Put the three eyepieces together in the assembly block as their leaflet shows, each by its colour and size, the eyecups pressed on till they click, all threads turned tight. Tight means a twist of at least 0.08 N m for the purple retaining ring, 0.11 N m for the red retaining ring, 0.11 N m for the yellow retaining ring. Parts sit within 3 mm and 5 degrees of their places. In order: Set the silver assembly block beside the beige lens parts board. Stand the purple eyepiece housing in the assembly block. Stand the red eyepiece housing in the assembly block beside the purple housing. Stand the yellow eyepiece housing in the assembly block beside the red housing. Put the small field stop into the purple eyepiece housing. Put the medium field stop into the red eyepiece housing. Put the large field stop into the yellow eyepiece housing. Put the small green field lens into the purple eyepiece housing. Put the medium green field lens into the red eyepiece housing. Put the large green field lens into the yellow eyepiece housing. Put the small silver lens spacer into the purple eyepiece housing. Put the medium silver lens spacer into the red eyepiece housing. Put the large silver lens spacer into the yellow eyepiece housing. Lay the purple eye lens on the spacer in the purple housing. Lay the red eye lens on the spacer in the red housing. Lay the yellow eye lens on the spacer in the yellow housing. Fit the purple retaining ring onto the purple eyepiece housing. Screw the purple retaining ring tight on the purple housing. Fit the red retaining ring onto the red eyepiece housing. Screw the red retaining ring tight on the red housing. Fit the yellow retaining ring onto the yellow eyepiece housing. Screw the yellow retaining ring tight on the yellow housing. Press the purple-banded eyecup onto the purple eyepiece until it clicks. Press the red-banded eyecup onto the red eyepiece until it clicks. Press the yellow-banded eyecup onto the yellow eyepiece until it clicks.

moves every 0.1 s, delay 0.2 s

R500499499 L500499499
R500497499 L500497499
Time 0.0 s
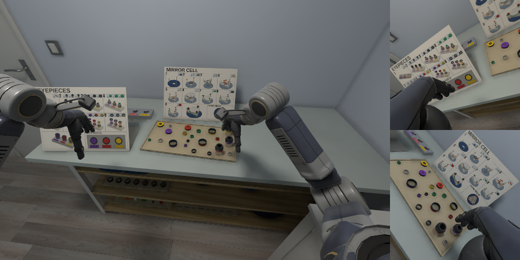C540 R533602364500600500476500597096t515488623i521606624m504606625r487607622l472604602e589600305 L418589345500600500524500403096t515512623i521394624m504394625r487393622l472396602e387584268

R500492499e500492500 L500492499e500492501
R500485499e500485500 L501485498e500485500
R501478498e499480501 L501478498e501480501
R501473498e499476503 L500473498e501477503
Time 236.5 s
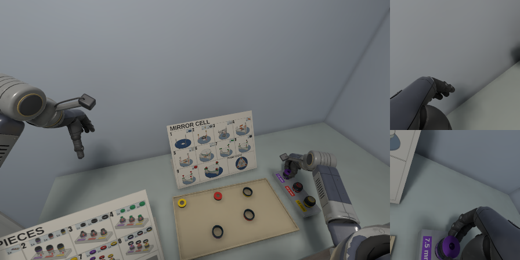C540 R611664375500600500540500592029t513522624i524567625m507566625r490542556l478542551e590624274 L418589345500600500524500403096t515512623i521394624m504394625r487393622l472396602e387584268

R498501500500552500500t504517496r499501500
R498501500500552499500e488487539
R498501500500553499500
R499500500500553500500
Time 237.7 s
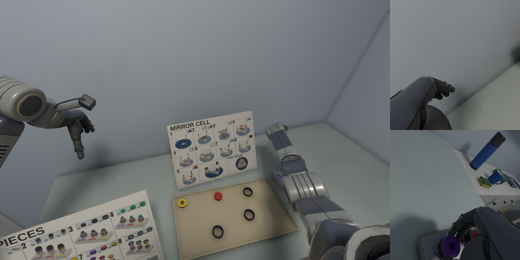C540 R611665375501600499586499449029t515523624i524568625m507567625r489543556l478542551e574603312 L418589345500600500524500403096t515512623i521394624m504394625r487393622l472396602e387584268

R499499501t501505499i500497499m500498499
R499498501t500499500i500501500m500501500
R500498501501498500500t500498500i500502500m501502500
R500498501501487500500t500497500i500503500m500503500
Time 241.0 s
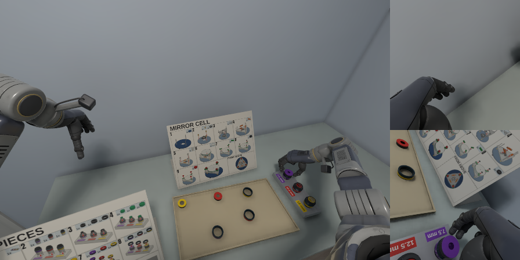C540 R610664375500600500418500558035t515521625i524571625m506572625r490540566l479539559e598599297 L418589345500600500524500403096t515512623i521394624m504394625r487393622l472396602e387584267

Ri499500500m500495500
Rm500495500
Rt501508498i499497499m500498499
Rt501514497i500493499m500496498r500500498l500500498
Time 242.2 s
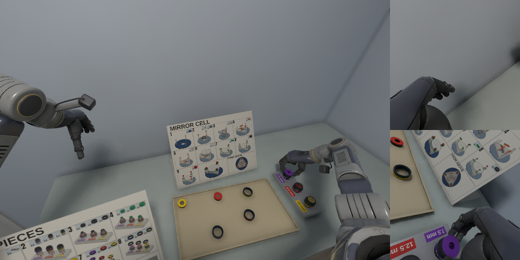C540 R611665375500600500427500569029t514523624i524568625m507567625r490540561l479540555e599606290 L418589345500600500524500403096t515512623i521394624m504394625r487393622l472396602e387584267

R499501499500540500500l500501498
R498501499500545500500i499490498r500501498l500501498
R498500499500545500500r500501498
R498500499500545500500
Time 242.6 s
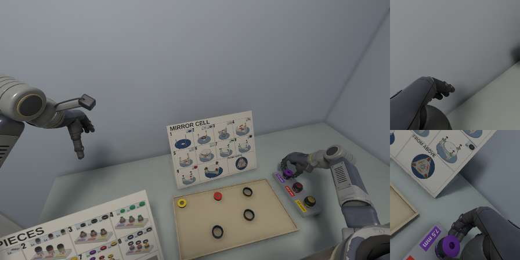C540 R611665375500600500472500596029t514523624i524568625m506567624r490541558l479541552e597617276 L418589345500600500524500403096t515512623i521394624m504394625r487393622l472396602e387584268

R498500500500545499500
R498500500500546499500t503518496r499502499l500501499
R498501500501548500500
R498501500500550499500e486499525
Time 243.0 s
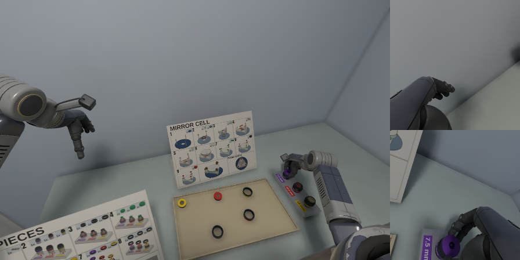C540 R611665375500600500538500592029t514524624i524568625m506567624r490542556l478541551e590624275 L418589345500600500524500403096t515512623i521394624m504394625r487393622l472396602e387584268

R498500500500552499500
R499500500500553499500
R499500501500553500500
R499500501500551500500e485470550
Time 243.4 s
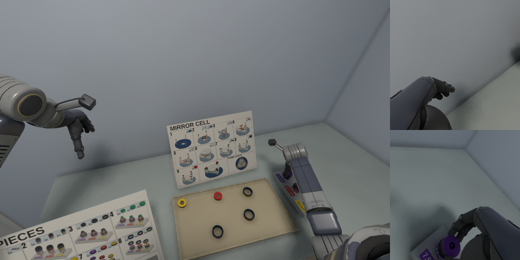C540 R611665375500600500592500540029t513523624i524568625m506567624r490543556l478542550e583622288 L418589345500600500524500403096t515512623i521394624m504394625r487393622l472396602e387584268

R499500501500543499500t506519495i498490497m501493498
R499500501500536499500
R499500501500532500500
R499499500500521500500
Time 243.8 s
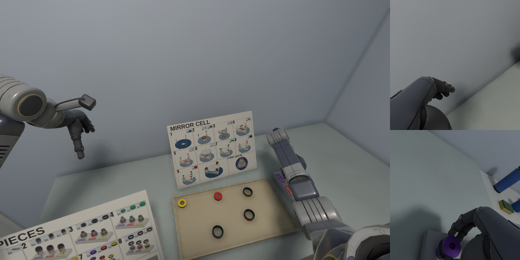C540 R611665375501600500596499472029t513523624i524568625m506567624r490543556l478542550e577610306 L418589345500600500524500403096t515512623i521394624m504394625r487393622l472396602e387584268

R499499500500508500500
hold
hold
Rt503511498i499494499m500495499
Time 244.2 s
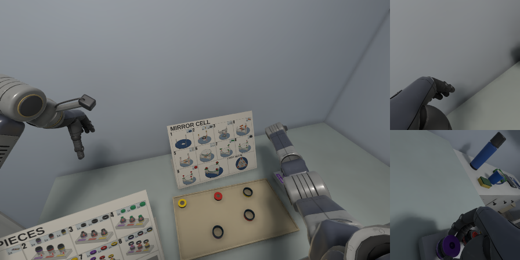C540 R611665375501600499586499449029t514524624i524568625m507567625r490543556l478542550e574603312 L418589345500600500524500403096t515512623i521394624m504394625r487393622l472396602e388584268

Rt500502500i500499500m500499500
Rt500499500i500501500m500501500
Rt500498500i500502500m500503500
Rt500497500i500503500m500504500
Rt501495500i500506500m500506500r500499501l500499501
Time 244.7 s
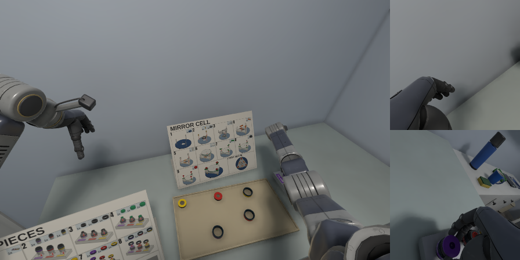C540 R611665375501600499586499449033t513522624i524570626m507569625r490543556l478542550e574603312 L418589345500600500524500403096t515512623i521394624m504394625r487393622l472396602e387584268

Rt501496500m500506500r500499502l501497503
Rt501498500i500503500m500504500r500498506l500499504
Rm500501500r500499504l501498504
Rr500497504l501499505
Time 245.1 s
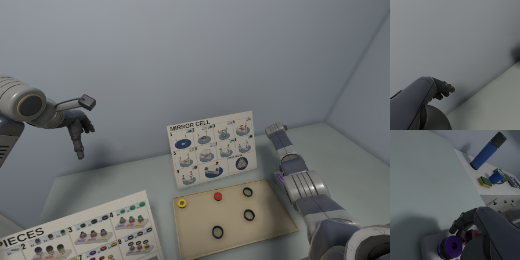C540 R610665375501600500586499449043t514518624i524576626m507576625r490542558l478540553e574603312 L418589345500600500524500403096t515512623i521394624m504394625r487393622l472396602e387584267

Rr500499505l500500503
R500498499l500500503
R500497499500495500500r500501504
R500497499500483500500
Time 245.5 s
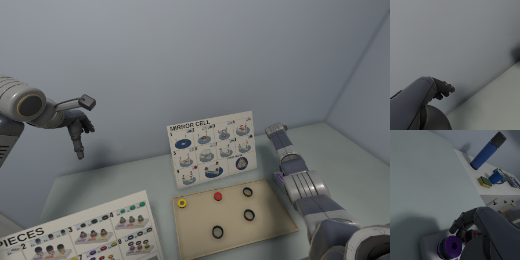C540 R611665375501600499586499449043t514518624i524576626m507576625r490540564l478540558e574603312 L418589345500600500524500403096t515512623i521394624m504394625r487393622l472396602e387584267

R500499498500473500500l501500501
R500499497501467500500
R499499498501459501500e517528460
R499500499500452501500
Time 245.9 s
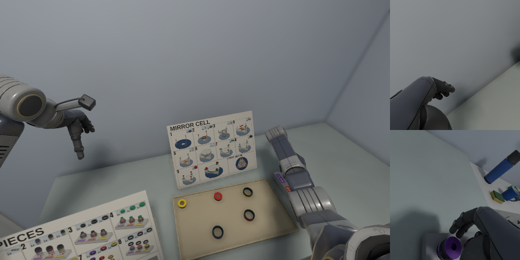C540 R611664375501600500599499483043t514518624i524576626m507576625r490540566l479539559e579614300 L418589345500600500524500403096t515512623i521394624m504394625r487393622l472396602e387584267

R499500499500449500500
R499499499500448500500
R499499499500448500500e514509466
R500499499501450500500
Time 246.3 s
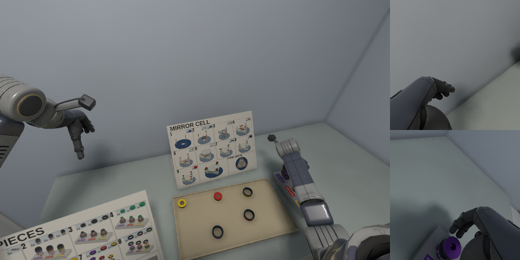C540 R610664375500600499583500555043t514518624i524576626m507576625r490540566l479539559e585624282 L418589345500600500524500403096t515512623i521394624m504394625r487393622l472396602e387584268

R501499499501452501500
R501499499500454501500
R501499499500455500500
R501499499501456500500
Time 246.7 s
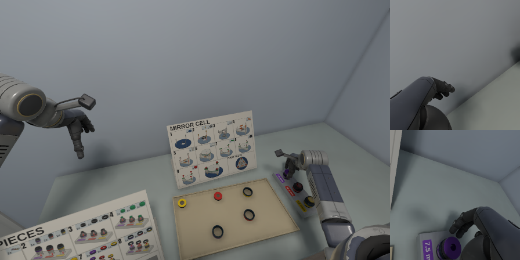C540 R610664375500600500525500597043t514518624i524576626m507576625r490540566l479539559e592623273 L418589345500600500524500403096t515512623i521394624m504394625r487393622l472396602e387584268

R500499499500456501500
R500499499500454501500
R500498500500458501500
R500498500501466501500
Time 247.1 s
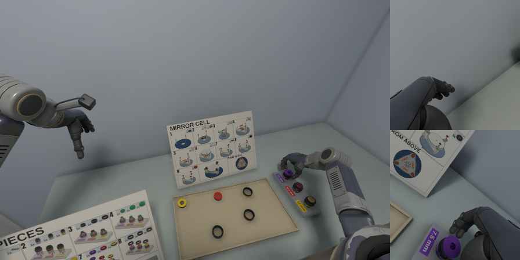C540 R610665375500600500458501591043t514518624i524576626m507576625r490540566l479539559e599614280 L418589345500600500524500403096t515512623i521394624m504394625r487393622l472396602e387584268

R499498499501470500500
R499498499500473500500
R499497499500483500500
hold
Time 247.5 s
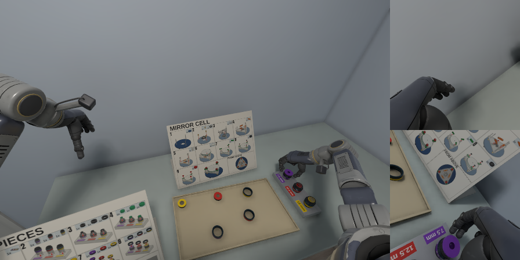C540 R610664375499600500421500562043t514518624i524576626m507576625r490540566l479539559e599601295 L418589345500600500524500403096t515512623i521394624m504394625r487393622l472396602e387584268

R500500497500499500500
hold
hold
Rt501504500i500496500m500497500
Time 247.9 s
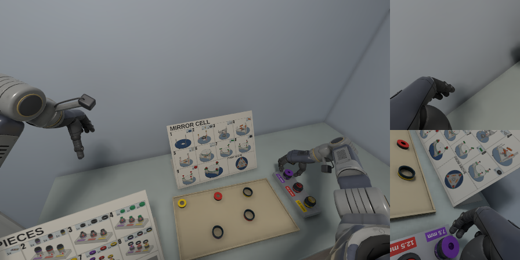C540 R610664375499600500418499557043t514518624i524576626m507576625r490540566l479539559e598599298 L418589345500600500524500403096t515512623i521394624m504394625r487393622l472396602e387584267

Rt501505500i500494500m500495500
Rt500505500i500494500
Rt500505500i500494500m500495500
Rt500499500i500494500m500495500
Ri500499500m500495500
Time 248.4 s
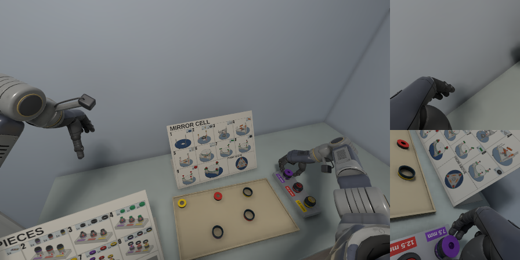C540 R610664375499600500418499557034t515522624i524570626m507571625r490540566l479539559e598599298 L418589345500600500524500403096t515512623i521394624m504394625r487393622l472396602e387584267

Rm500495500
Rt500502500i499498499m499500500
Rt501509499i499494499m500498499r500500499
Rt501514497i499491498m500496498r500500497l500500497
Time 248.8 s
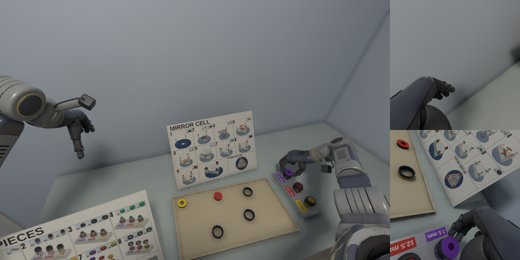C540 R610664375499600500418499557033t515520625i524568626m506567626r490540566l479539559e598599298 L418589345500600500524500403096t515512623i521394624m504394625r487393622l472396602e387584267

Rt501514497m500495498
R499500499t501514497i499491498m500494498r500500497l501500497
R499501499500501499500r500500497l501501498
R499501498500510499500r500500497l501501498
R500501498500521500500t501515497i498490498m500494498r500500497l500500498e507524469
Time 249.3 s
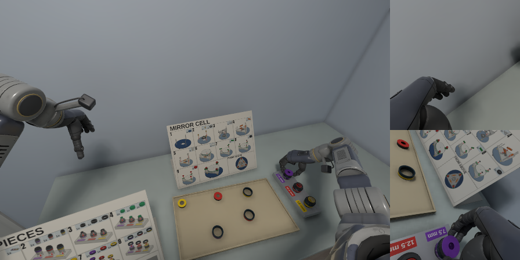C540 R610664375499600500418499557030t515522624i524568626m506566625r490540563l479539556e598599298 L418589345500600500524500403096t515512623i521394624m504394625r487393622l472396602e387584268

R500501498500526500500t502517496i498489497m499493497r500500497l500500498
R499501498500530500500t502518496m499492497l500500498
R499501498500537500500t503518496r500501497l500501498
R499501498500543500500m500493498l500501498
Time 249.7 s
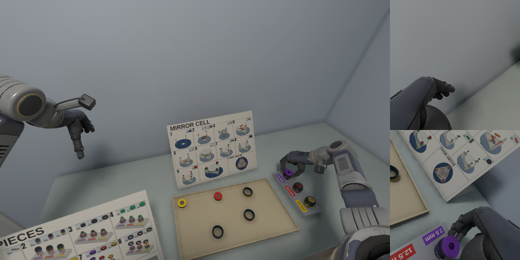C540 R611664376500600500439500579029t514522624i524567626m506566625r490540560l479540553e600610284 L418589345500600500524500403096t515512623i521394624m504394625r487393622l472396602e387584268

R499501498501544500500
R499500499501539500500e489516484
R499500499501523500500t505518496r500501499l500501499
R499500500500508500500
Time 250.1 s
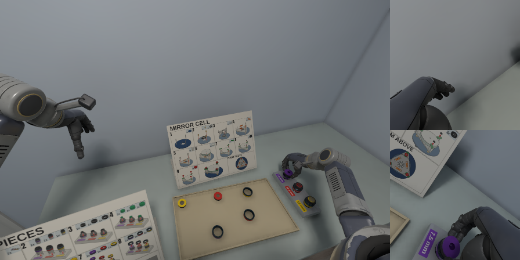C540 R611665375500600500496500600029t513522624i524567626m506566625r490541557l478541551e596619273 L418589345500600500524500403096t515512623i521394624m504394625r487393622l472396602e387584268

hold
Rr499501499
Rt505524493i498487496m500490496l500500501
Rt507536487i497481493m499484493r500501500
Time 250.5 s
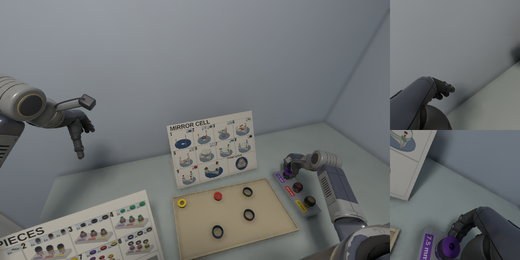C540 R611665375500600500510500600029t513522624i524567626m506566625r490542556l478542551e595620273 L418589345500600500524500403096t515512623i521394624m504394625r487393622l472396602e387584268

R499501499t508540484i497478492m499482492
R499505499t508541484m499482492
R499507499500503500500i497478492l501500500
R498507499500516500500t507541483
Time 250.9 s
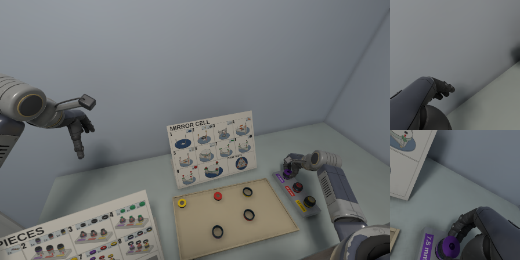C540 R611665376500600500510500600028t513523624i524566625m505565624r490543556l478542551e595620273 L418589345500600500524500403096t515512623i521394624m504394625r487393622l472396602e387584268

R498507499500528500500
R498507499500534500500
R498506500499535500500
R499506500499535501500t513540483i496478492e489502515
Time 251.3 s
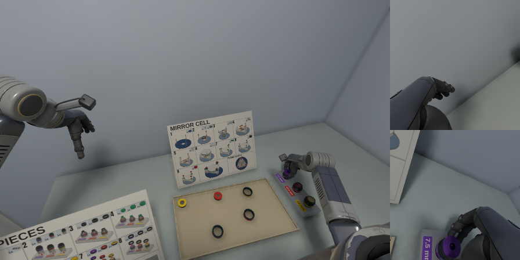C540 R611665376500600501537499593026t510523624i525566625m504565624r490543556l478542551e591624274 L418589346500600500524500403096t515512623i521394624m504394625r487393622l472396602e387584269

R499506499500532501500e491499515
R499506499500520500500t517540483m501482492
hold
hold
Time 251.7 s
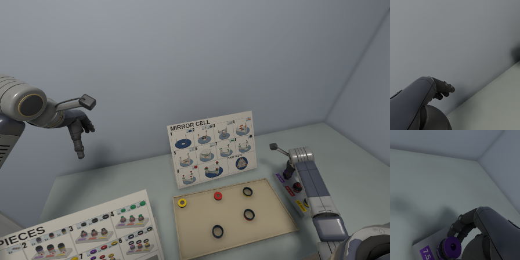C540 R611665376500600501575499566026t507524623i525565625m504565624r490543556l478542551e587624279 L418589346500600500524500403096t515512623i521394624m504394625r487393622l472396602e388584268

Rt518540483
R499506500500504500500
R498506500500516501500t519540483i495478492
R498506500499529501500
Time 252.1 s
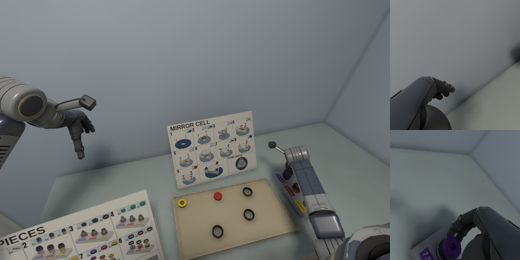C540 R611665376501600501577499564026t508524623i526565625m506565625r490543556l478542551e587624280 L418589346500600500524500403096t515512623i521394624m504394625r487393622l472396602e387584268

R498506500499534500500
R498506501500535500500
R498506501500535501500t517541482i495476490
R498506501500532501500e491482532
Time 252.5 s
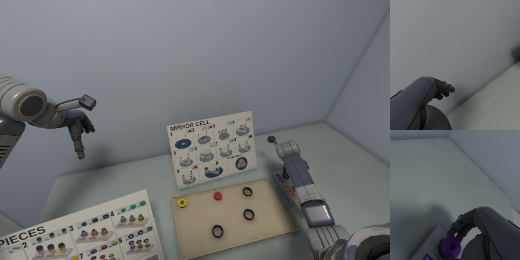C540 R611665376501600500596499528027t511524624i525566626m506565625r490543556l478542551e583620291 L418589346500600500524500403096t515512623i521394624m504394625r487393622l472396602e388584269

R498506501500520500500
hold
hold
Rt516539484
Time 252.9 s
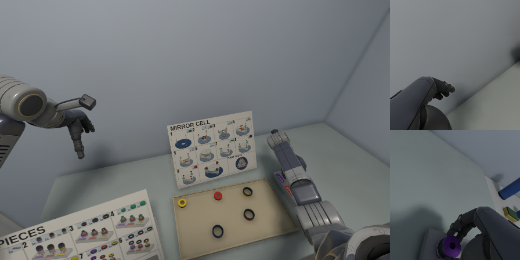C540 R611665376501600500600499492027t512524624i526566625m506565625r490543556l478542551e581615299 L418589346500600500524500403096t515512623i521394624m504394625r487393622l472396602e388584269

R499503502t509520495i497488497m500491497
R499501502t499500500i500500501m500500501
R499501502t499498500i500501500m500502500
R499501501t500497500i500503500m500503500
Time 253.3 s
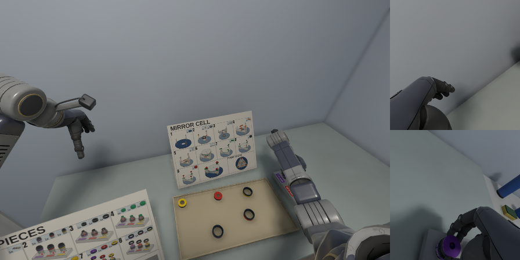C540 R611665375501600500600499492028t513523624i526566626m506566625r490543556l478542551e581615299 L418589346500600500524500403096t515512623i521394624m504394625r487393622l472396602e388584269

Rt501497499i500503499m500503499
Rt502494499i499508499m500507499r500499502l500499502
Rt502496500m500508500r500497504
Rt502499501i498504500r500498506l501498505
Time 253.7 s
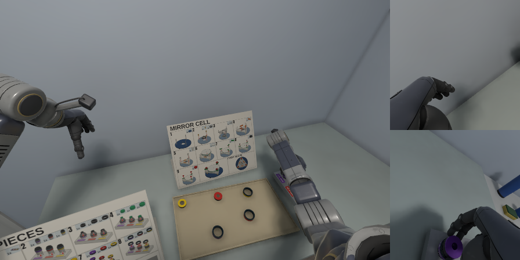C540 R610666375501600500600499491035t512520624i526569626m506570625r490543557l478542551e580615298 L418589345500600500524500403096t515512623i521394624m504394625r487393622l472396602e387584267

Rt502502501m500501501l500499504
Rm500498500r500500503l500500503
Rr500500502l500500502
R501499499r500500502l500500502
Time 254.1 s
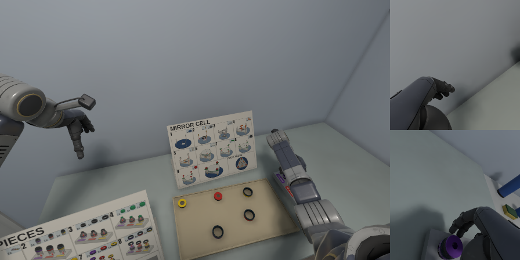C540 R610665375501600500600499491043t514518624i524575625m506577625r490540562l479540556e581615298 L418589345500600500524500403096t515512623i521394624m504394625r487393622l472396602e387584268

Rr500500502
Rr500500502
Rl500499501
Rl501499501
R498494498t500498500i500502500m500502500
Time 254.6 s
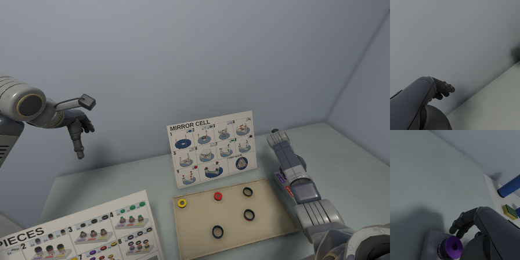C540 R611665375501600500600499491041t515518624i524575625m506575625r490540566l478540559e581615298 L418589345500600500524500403096t515512623i521394624m504394625r487393622l472396602e387584267

R496484498500499500500
R487480495500496500500
R472481490500491500500
R459487487500488500500
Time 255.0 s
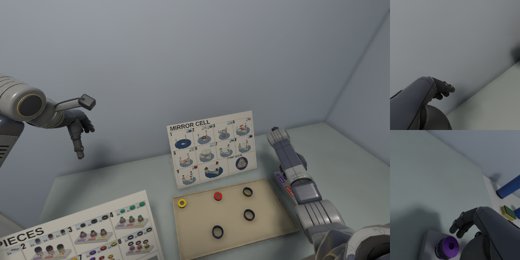C540 R608660374501600500600499494044t515517624i524576625m506577625r490540566l479539559e581616297 L418589345500600500524500403096t515512623i521394624m504394625r487393622l472396602e387584267

R453494486500486500500
R452498485500485500500e492514484
R452499485500485501500e492512486
R452500485500485501500e490511488
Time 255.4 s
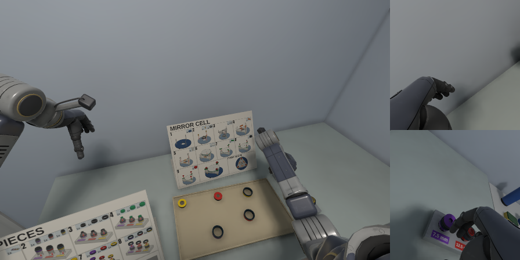C540 R589657369501600501599499515045t515517624i524577625m506577625r490540566l479539559e578623289 L418589345500600500524500403096t515512623i521394624m504394625r487393622l472396602e387584268

R452500486500485500500e489510490
R452500486499486500500e489509493
R452500485499486500500e489508494
R452500485500485500500e490506494
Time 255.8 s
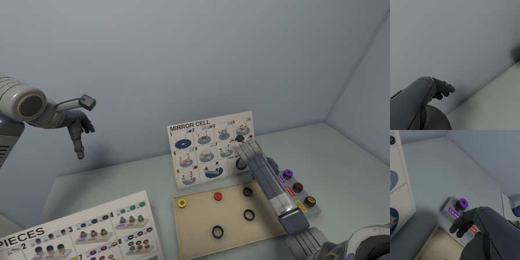C540 R567657363501600500593499536045t515517624i524577625m506577625r490540566l479539559e573628284 L418589345500600500524500403096t515512623i521394624m504394625r487393622l472396602e387584268

R452499486500485501500e490504496
R452500486500485501500e490503499
R452501485500485500500e490503501
R456504486500486500500e491503502
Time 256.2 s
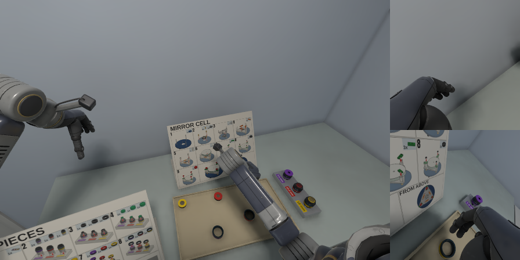C540 R546657357501600500582499557045t515517624i524577625m506577625r490540566l479539559e569631281 L418589345500600500524500403096t515512623i521394624m504394625r487393622l472396602e387584268

R461510488500488501500e491503500
R470516491500491501500
R482521494500494500500
R492522497
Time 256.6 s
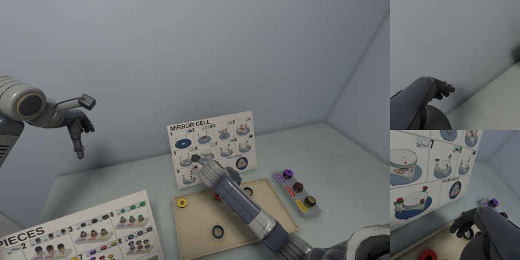C540 R529661352501600500571499571045t515517624i524577625m506577625r490540566l479539559e565632281 L418589345500600500524500403096t515512623i521394624m504394625r487393622l472396602e388584268

R498518498
R500511499
R501504499
hold
